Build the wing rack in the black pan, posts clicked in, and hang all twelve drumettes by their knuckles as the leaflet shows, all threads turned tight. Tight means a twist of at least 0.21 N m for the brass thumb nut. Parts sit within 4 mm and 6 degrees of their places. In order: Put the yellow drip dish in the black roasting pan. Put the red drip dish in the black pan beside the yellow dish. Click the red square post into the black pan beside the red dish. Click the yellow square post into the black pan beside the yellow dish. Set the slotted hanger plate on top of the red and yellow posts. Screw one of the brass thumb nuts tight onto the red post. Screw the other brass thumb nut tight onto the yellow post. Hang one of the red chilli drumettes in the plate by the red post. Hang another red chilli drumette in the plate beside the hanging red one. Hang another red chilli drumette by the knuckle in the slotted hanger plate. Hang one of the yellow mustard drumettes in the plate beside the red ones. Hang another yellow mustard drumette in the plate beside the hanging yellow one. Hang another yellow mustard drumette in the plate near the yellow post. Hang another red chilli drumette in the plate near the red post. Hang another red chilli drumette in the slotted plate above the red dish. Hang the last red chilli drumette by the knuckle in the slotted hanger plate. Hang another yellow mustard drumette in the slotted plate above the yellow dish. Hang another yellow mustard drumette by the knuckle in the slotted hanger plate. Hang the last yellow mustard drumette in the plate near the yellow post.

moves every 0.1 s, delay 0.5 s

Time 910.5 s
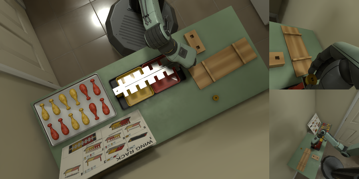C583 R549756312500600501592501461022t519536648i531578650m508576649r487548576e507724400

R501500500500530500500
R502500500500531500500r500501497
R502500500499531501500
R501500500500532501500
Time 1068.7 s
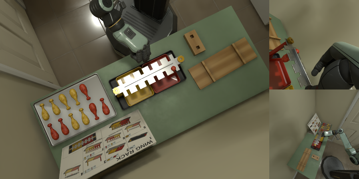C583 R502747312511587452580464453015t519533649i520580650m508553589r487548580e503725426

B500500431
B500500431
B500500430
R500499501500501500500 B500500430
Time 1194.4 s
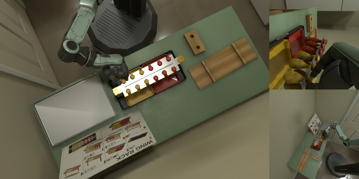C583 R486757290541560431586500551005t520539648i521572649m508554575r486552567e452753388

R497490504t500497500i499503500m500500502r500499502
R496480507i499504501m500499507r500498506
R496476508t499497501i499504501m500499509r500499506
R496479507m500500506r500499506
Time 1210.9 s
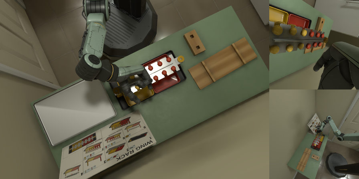C583 R507735272552551432559537572040t520515649i520596650m508552589r487548580e460737361

R490511521507509495500t500504500i500495500
R484517534511515492500t500504500i500495500
R480521543513518490500t500504500i500495500
R479523545513519489500t500504500i500495500
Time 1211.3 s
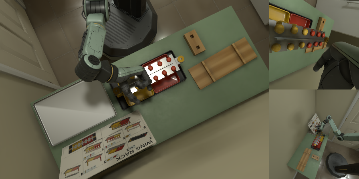C583 R507735272552551431559537572039t519516649i520596650m508552589r487548580e460737360

R481521541512519489500t500504500i500495500
R486516530509514492500t500504500i500494500
R491510518506509495500t500504500i500494500
R496505508t500505500i500494500
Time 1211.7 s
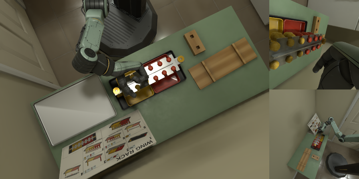C583 R503740280546555430571525566032t519520649i520590650m508552589r487548580e458744370

Rt500505500i501494500
Rt500505500i501494500
Rt500505500i501494500
Rt500505500i500494500
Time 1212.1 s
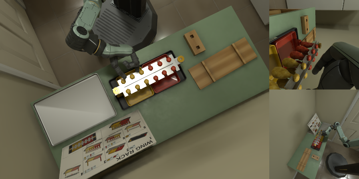C583 R494749298536561429588503547024t519525649i520584650m508552589r487548580e455755393

Rt500505500i500494500
Rt500505500i501494500
Rt500505500i501494500
Rt500505500i501494500
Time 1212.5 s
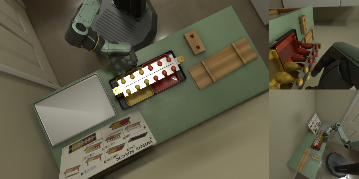C583 R493750300535562429590500544015t519531649i521577650m508552589r487548580e455756396

Rt500506500i501494500
R500502500t500506500
R500509500t500506500
R501515500t500506500
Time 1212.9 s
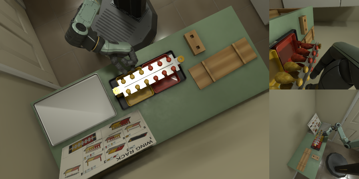C583 R493750300535562429590500544005t520537649i521569651m508552589r487548580e455756396

R501516499t500502499i499500500
R501514498t500504498i500498499m500500499r500500499
R502509497
R502504497t500505499i500496499m500500497r500500497
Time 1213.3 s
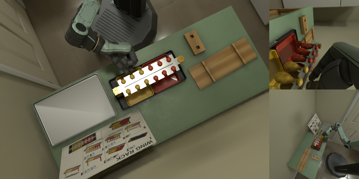C583 R493750300535562429590500544000t520544649i523562650m508552589r487548580e455756396

R502501496m500500496r500500497
R501500496t501505499i501495499m500500496r500500497
R501499498t501510497i502490497m500500497r500501497
R500498500t501514495i502487495m500500496r500500497
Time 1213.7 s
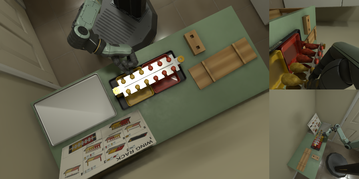C583 R493757299535562429590500545000t520546649i522562650m508552589r487548580e456757399

R499492503t501509497i501492497m500500496r500500497
R498487504t501505498i500498499r500501498
R499484502i500498499m500500501r500501500
R499485500t501508498i500497499m500500503r500500501
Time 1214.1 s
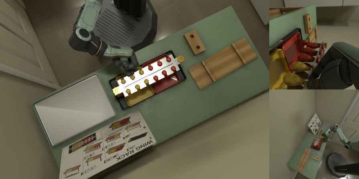C583 R494758298535562429590500544000t519547649i522562650m508552585r487548576e456756398

R500491500t501510497i501495498m500500502r500500501
Rm500500499r500501499
R500500500500500499500t501509498i500496499r500501499
Rt501507499i500499500m500501498r500501498
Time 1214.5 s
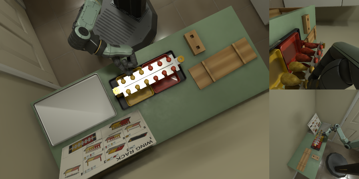C583 R494755299535562429590500544000t519545649i523559649m508552581r487549573e456756397

Rt501504499i500502501m500500501r500499501
R501500498500500501500t501502499i500502501m500500502r500499502
R503496491499498503500t500492500i499510502m500500504r500499504
R506491480497495505500t500478501i497525502m500500505r500499505
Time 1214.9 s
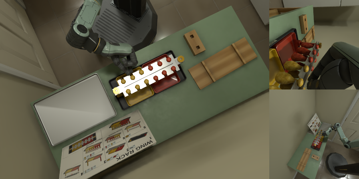C583 R494751299535562429590500544000t519545649i523559649m508552583r487550573e456756395

R510486467495492507500t500471500i498525500m500500506r500499505
R514483458493490510500i498525498
R514481455493490511500i499514498r500500502
R513481458494490510500
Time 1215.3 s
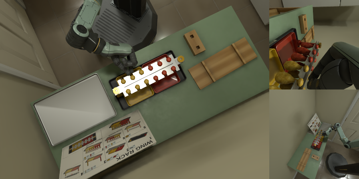C583 R494751298535562429590500544000t519546649i523562650m508553582r487549573e456756395

R510485469495492508500i500501500
R506490481496496505500
R502496492498498502500
hold
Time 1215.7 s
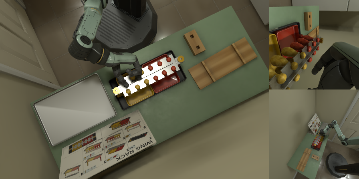C583 R498745285536560429583513554032t519520649i520589651m508552589r487548579e457749379

hold
hold
R501504511501503498500t501503500i500498500
R501508523502505495500t501506500i500495500
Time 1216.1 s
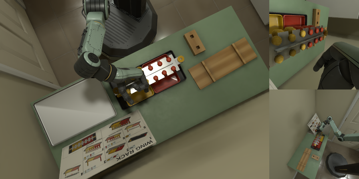C583 R503739271537559429574527561039t519516649i520596650m508553589r487548580e460739363

R501512538504507491500t500505500i500495500
R501514549506510488500t500504500i500494500
R501516553507511489500t500504500i500494500
R501517552507510491500i500494500
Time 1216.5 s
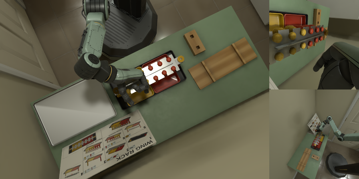C583 R503739270538559429574527562039t519516649i520595650m508553589r487548580e460739362

R501515541506507493500t500504500i500494500
R500510527504505495500t500504500i501493500
R500506513t500504500i501493500
Rt500505500i501493500
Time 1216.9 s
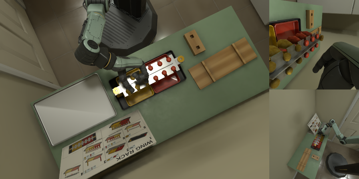C583 R503743286537559428583514554031t520521649i520590650m508553589r487548580e459749379

Rt499505500i500494500
Rt499505500i500494500
Rt500505500i501494500
Rt500505500i501493500
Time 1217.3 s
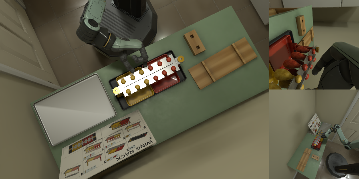C583 R503749304534561429590501544023t520526649i520582650m508553589r487548580e458757400

Rt500505500i501493500
Rt500506500i500493500
Rt500506500i500494500
Rt500506500
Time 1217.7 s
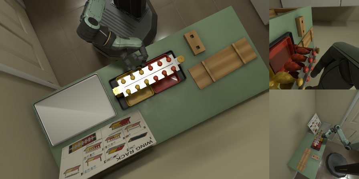C583 R503750305534561429590500544013t519531649i521574651m508553589r487548580e458757401

R499501500t500506500
R499508500t500506500
R500514501t500506499
R501516500
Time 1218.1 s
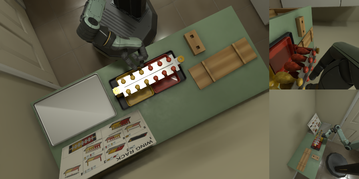C583 R503750305535561429590500544003t519538649i522566651m508553589r487548580e458757401

R501515499501500500500t500505499i500496499m500500499r500500499
R501509497i501495499m500500497r500500497
R501503496m500500496r500500496
R502501496m500500496r500500496
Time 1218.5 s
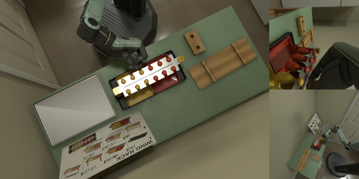C583 R503752305535561429590500544000t520545649i522562650m508553589r487548580e458757402

R502500496t500505499m500500497r500501497
Rt501507498i501495498r500501499
R500498500t501510497i501492497m500500499r500501499
R499493503t502514495i502488495m500500497r500501498
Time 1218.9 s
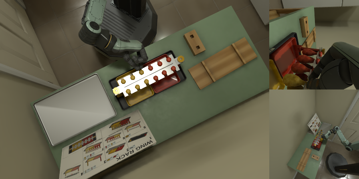C583 R504757304535562430590500544000t519547649i522563650m508553588r487548579e458758404

R498488504t501514495i502487495m500500496r500500497
R499484502r500501497
R500484501m500500496r500501497
R500491500r500501497
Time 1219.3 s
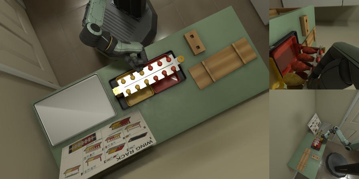C583 R504758303535562430590500544000t519547649i523562650m508553584r487549574e459757403

Rm500501497r500501497
hold
Rt502509497i502490497m500501497r500501498
R500498498499499500500t501504498i501495499r500501498
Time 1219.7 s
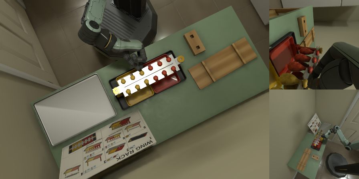C583 R504753304535562430590500544000t519549649i522562650m508553580r487550572e458757401

R501494489497495502500t500494500i499506501m500499502r500499502
R502490478495491505500t500478501i498524502m500498510r500496508
R503485466492487507500t500470500i497535500m500499509r500498508
R503480458489483509500t500474500m500500507r500499507
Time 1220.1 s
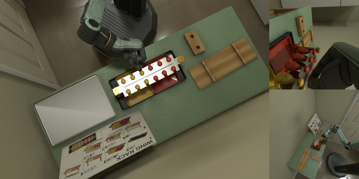C583 R504751304535562430590500544000t519549649i522562650m508554576r487551568e458757400

R503477453487481511500t500486499m500501505r500500506
R504476452486482511500t500496499m500500506r500499505
R503480462489486509500m500500504
R502486474492490506500
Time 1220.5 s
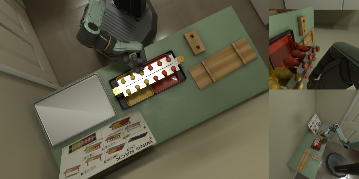C583 R504748299538560429586505550000t519541649i522569652m508552579r487550570e458755393

R501493487495495503500
R500497496i500499500
hold
hold
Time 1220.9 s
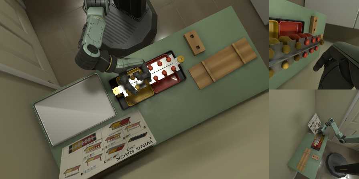C583 R507739279549553431567528568039t519516649i520596650m508553588r487549579e460743368

hold
hold
hold
hold
